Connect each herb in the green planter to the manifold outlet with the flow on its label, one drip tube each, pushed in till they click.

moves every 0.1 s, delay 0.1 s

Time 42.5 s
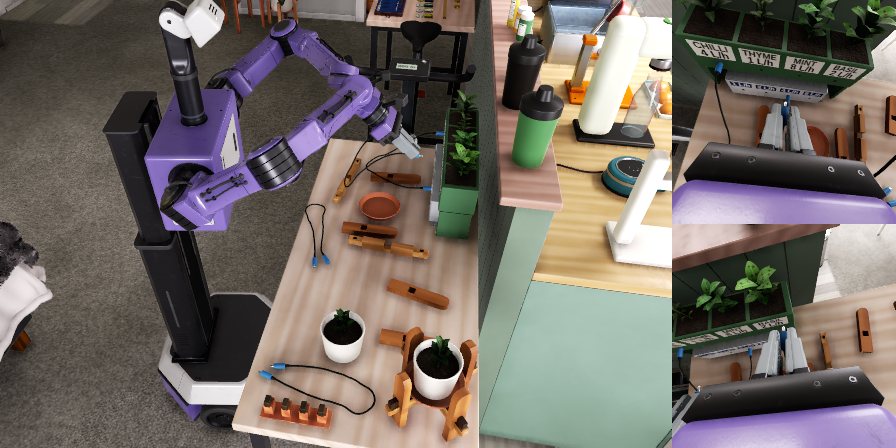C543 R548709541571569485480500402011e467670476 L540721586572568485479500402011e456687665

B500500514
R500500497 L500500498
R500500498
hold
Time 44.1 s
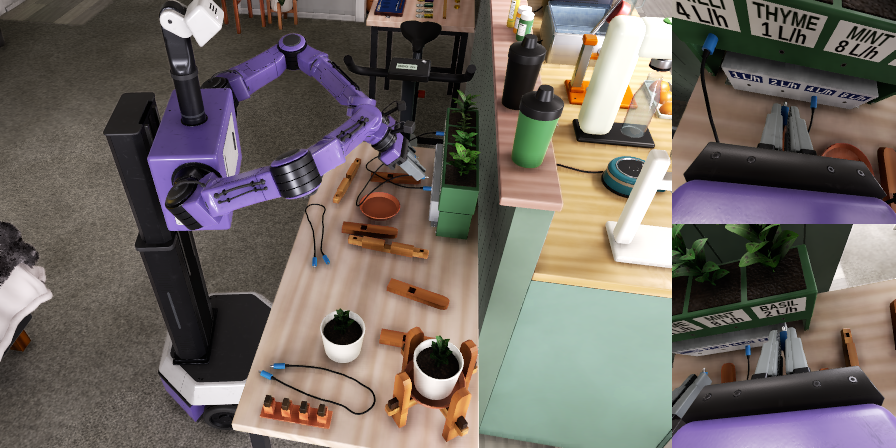C543 R555734544572569487482500402011e475680479 L556751590572568487482500402011e462698661

R517529497 L524539497
R515517497 L521526497
R511508498 L514513497
hold
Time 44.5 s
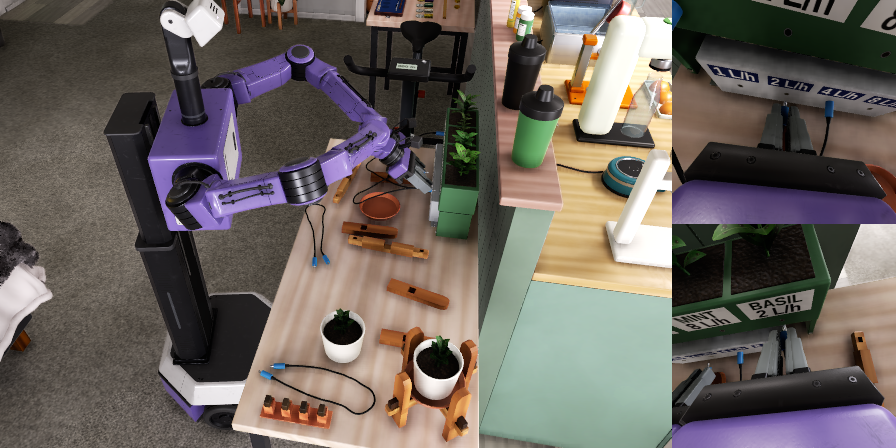C543 R562743543572568487482500402011e479687481 L564764589572568487482500402011e468705655

R503501499 L503501499
hold
hold
hold
L502500499499500501500
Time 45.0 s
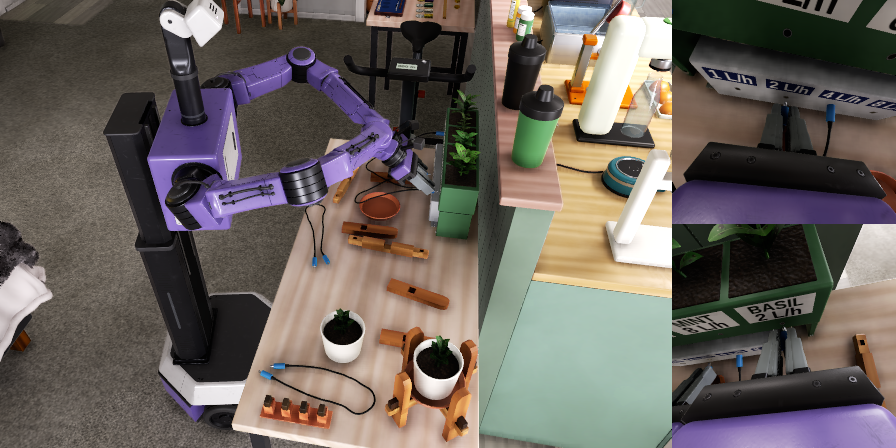C543 R562744543572568487482500402011e479687481 L565764589572568487482500402011e469706654

L505500499
L507500498
L508500498
L509500498
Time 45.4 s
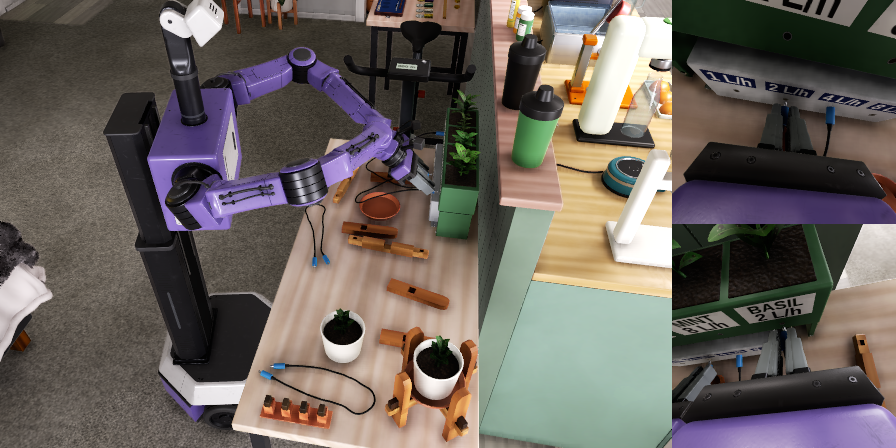C543 R562744543572568487482500402011e479687481 L567764588572569486482499402011e470706653

L509499498
L510499498500500498500
R501501500 L511500498
L513500498500500497500
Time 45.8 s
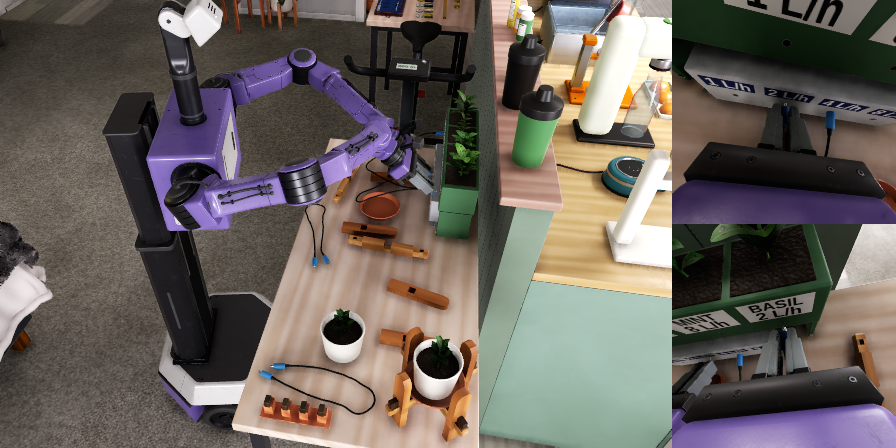C543 R562743543572568487482500402011e479687481 L568764588571569487482499402011e470706652

L514500498500501497500
L515501498500501496500
L517501498
L517501498500500496500
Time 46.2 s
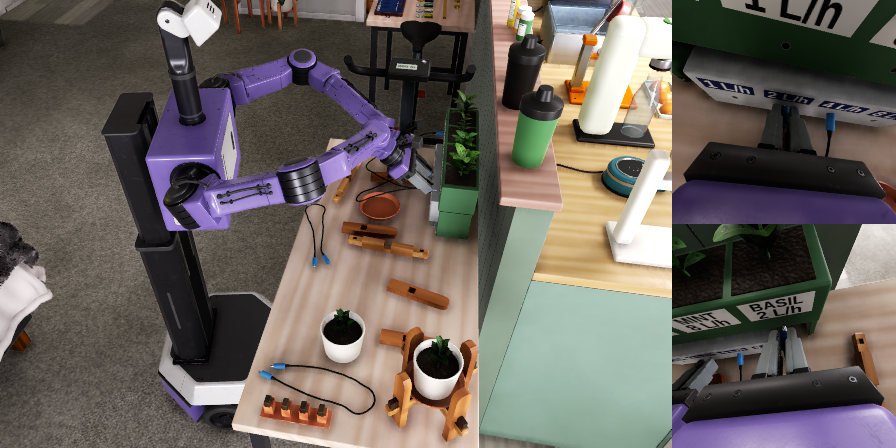C543 R561743543572568487482500402011e479687481 L569764588572568486481500402011e471707651

L516501498
L518501498499500496500
L519501498
R505504499500500501500 L519501498
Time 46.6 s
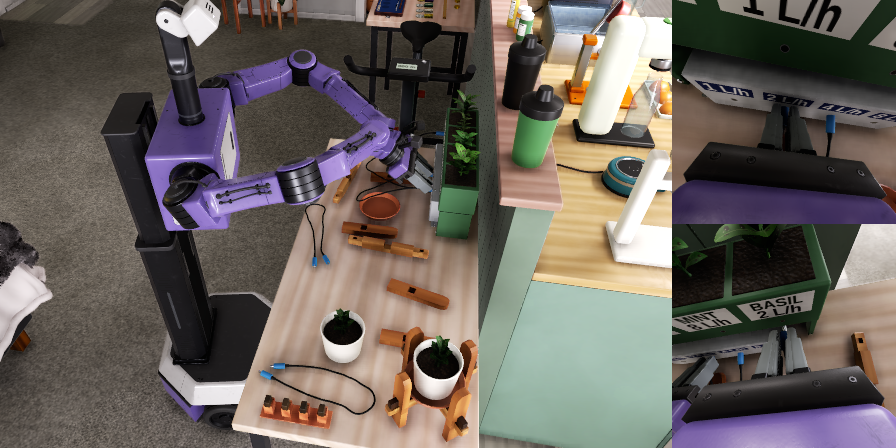C543 R561743544573568487482500402011e479687481 L569764588572568486482500402012e471707650

L518501498
L515501498500500497500
L511501499500500498500
L508500499500500499500
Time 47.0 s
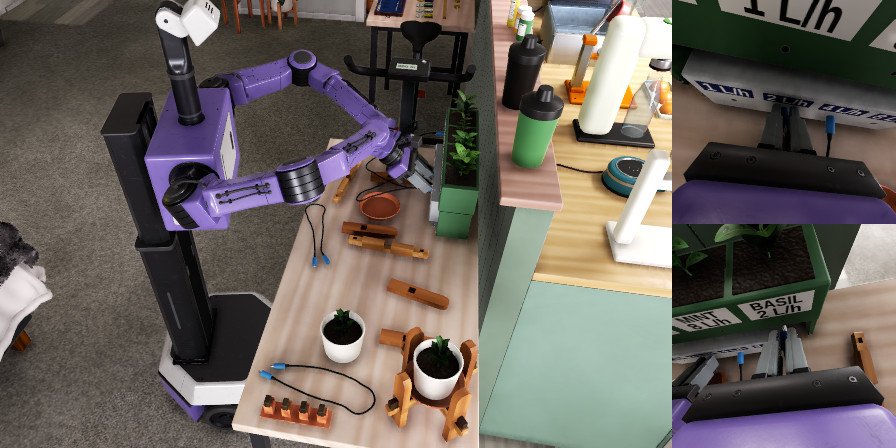C543 R561743544572568487482500402011e479687481 L569764588572568486482500402011e471707650

L504500499
L501500500500500500500
L499500500500500501500
L498500500
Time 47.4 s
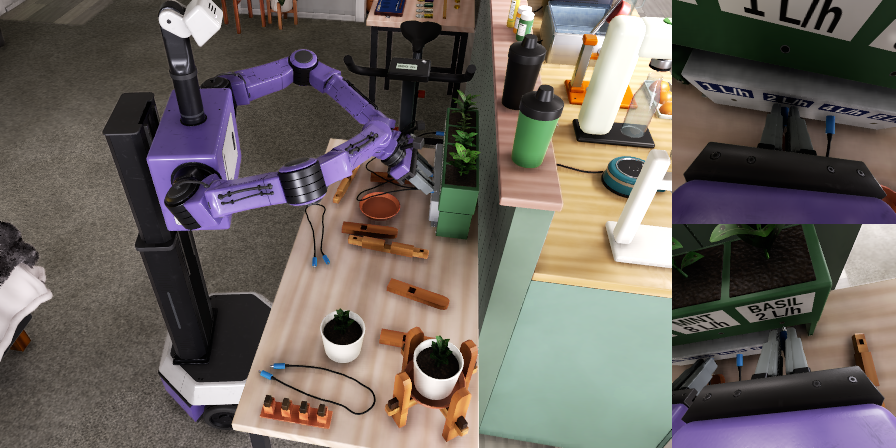C543 R562744543572568487482500402011e479687481 L569764588572568486482500402011e471706651

R500500500
hold
hold
hold
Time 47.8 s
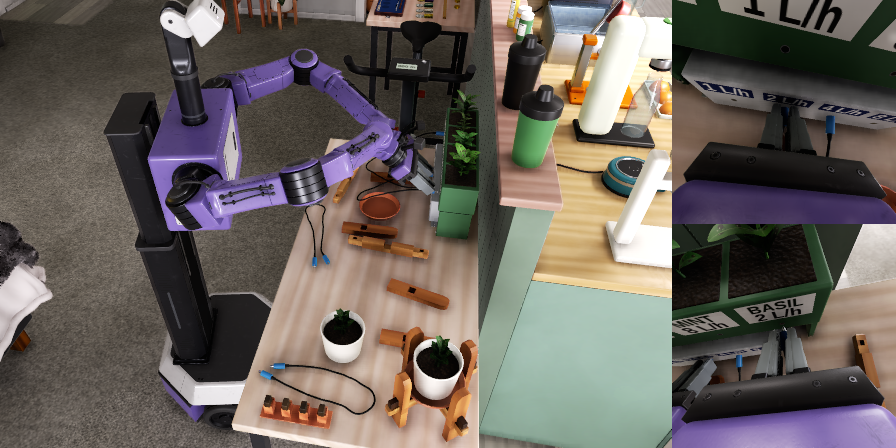C543 R562744543572568487482500402011e479687481 L569764588572568486482500402011e471706652

L498500501500500501513
L498500501
hold
hold
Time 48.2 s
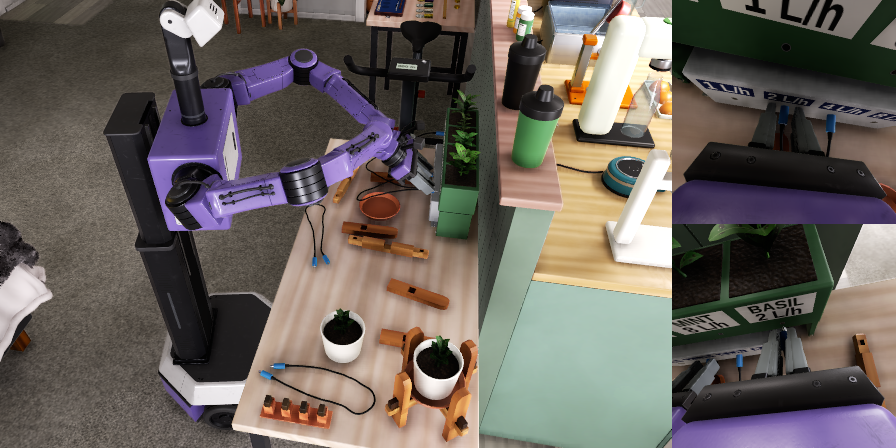C543 R562744543572568487482500402011e479687481 L569764588572568486482499402024e470706652

R501500499 L499499499
R504500499 L494494500
R507499498 L487487501
R509499499 L479476504
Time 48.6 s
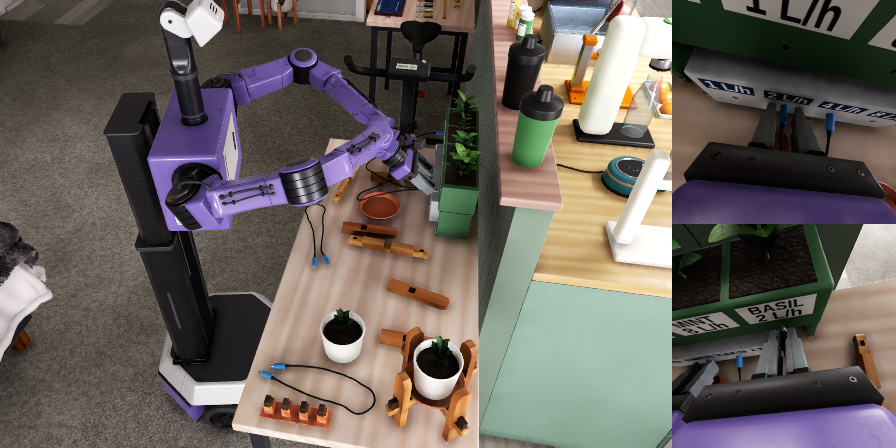C543 R563744543572568487482500402011e479688481 L567763588571569486482499402024e469705653

R510499498 L473465505
R510500497499500499500 L469455506
R512501496499500498500 L468450506500500500518
R514501495499500497500 L469449506e478479521
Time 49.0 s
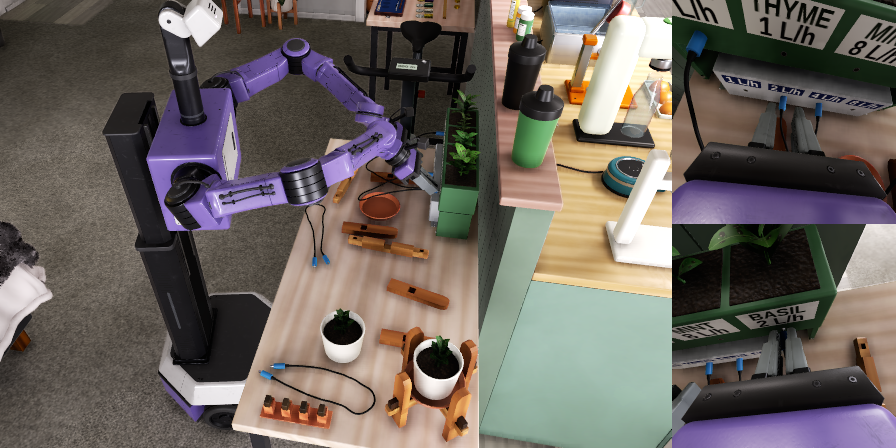C543 R565744543571569487482500402011e480688482 L557749590572568486482499402039e464698660

R515502494 L472453506
R517502494500500496500 L478462504
R519502493 L485473503
R520503493499500496500 L493485501
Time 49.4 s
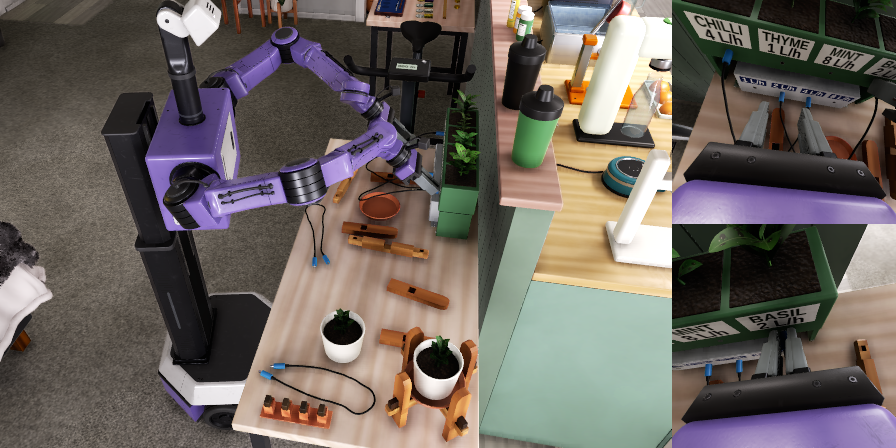C543 R566744543572568487482500402011e480689483 L548735592572568486482499402042e458693665

R519503492499501496500
R521503492
R522503491
hold
